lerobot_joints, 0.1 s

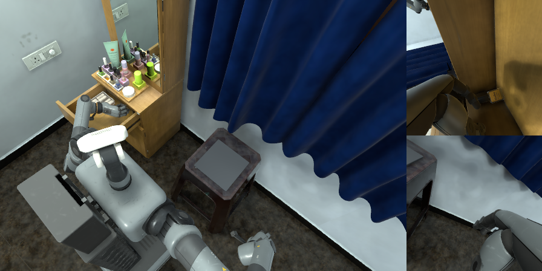R joints 38 127 -84 125 -139 12 -105, 337 -470 131, 0 0 -100, 97 -25 0, 96, tips 17 -13 122, 29 106 123, 6 107 125, -18 107 121. L joints -17 20 47 93 99 -81 -152, 400 527 76, 91 10 -41, -15 98 -9, 13, tips 17 -26 124, 25 -67 125, 6 -44 75, -13 -40 67. Torso joints 412. Base. Camera -47 -330 1365, 43 28 -86, 68 -72 11
{"right_j1.pos": 38.0, "right_j2.pos": 126.9, "right_j3.pos": -83.7, "right_j4.pos": 124.9, "right_j5.pos": -139.2, "right_j6.pos": 12.4, "right_j7.pos": -105.4, "right_grip.pos": 100, "right_thumb_x.pos": 16.8, "right_thumb_y.pos": -12.7, "right_thumb_z.pos": 121.9, "right_index_x.pos": 29.1, "right_index_y.pos": 106.0, "right_index_z.pos": 123.5, "right_middle_x.pos": 5.6, "right_middle_y.pos": 107.0, "right_middle_z.pos": 124.6, "right_ring_x.pos": -18.0, "right_ring_y.pos": 106.8, "right_ring_z.pos": 121.1, "left_j1.pos": -16.9, "left_j2.pos": 19.7, "left_j3.pos": 46.5, "left_j4.pos": 93.1, "left_j5.pos": 98.7, "left_j6.pos": -81.0, "left_j7.pos": -151.8, "left_grip.pos": 13, "left_thumb_x.pos": 16.5, "left_thumb_y.pos": -26.0, "left_thumb_z.pos": 123.6, "left_index_x.pos": 25.3, "left_index_y.pos": -66.8, "left_index_z.pos": 125.2, "left_middle_x.pos": 5.6, "left_middle_y.pos": -43.8, "left_middle_z.pos": 75.0, "left_ring_x.pos": -13.1, "left_ring_y.pos": -40.3, "left_ring_z.pos": 66.8, "t1.pos": 412.1, "forward.pos": 0.0, "left.pos": 0.0, "turn_left.pos": 0.0}

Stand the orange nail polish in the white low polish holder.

{"right_j1.pos": 38.1, "right_j2.pos": 126.9, "right_j3.pos": -83.8, "right_j4.pos": 124.9, "right_j5.pos": -139.2, "right_j6.pos": 12.4, "right_j7.pos": -105.4, "right_grip.pos": 100, "right_thumb_x.pos": 16.8, "right_thumb_y.pos": -12.7, "right_thumb_z.pos": 121.9, "right_index_x.pos": 29.1, "right_index_y.pos": 105.9, "right_index_z.pos": 123.5, "right_middle_x.pos": 5.6, "right_middle_y.pos": 107.0, "right_middle_z.pos": 124.6, "right_ring_x.pos": -18.0, "right_ring_y.pos": 106.8, "right_ring_z.pos": 121.1, "left_j1.pos": -17.1, "left_j2.pos": 18.5, "left_j3.pos": 46.2, "left_j4.pos": 94.2, "left_j5.pos": 98.3, "left_j6.pos": -79.9, "left_j7.pos": -153.1, "left_grip.pos": 13, "left_thumb_x.pos": 16.6, "left_thumb_y.pos": -25.9, "left_thumb_z.pos": 123.6, "left_index_x.pos": 25.2, "left_index_y.pos": -66.8, "left_index_z.pos": 125.2, "left_middle_x.pos": 5.6, "left_middle_y.pos": -44.0, "left_middle_z.pos": 74.6, "left_ring_x.pos": -13.2, "left_ring_y.pos": -40.2, "left_ring_z.pos": 66.6, "t1.pos": 412.1, "forward.pos": 0.0, "left.pos": 0.0, "turn_left.pos": 0.0}
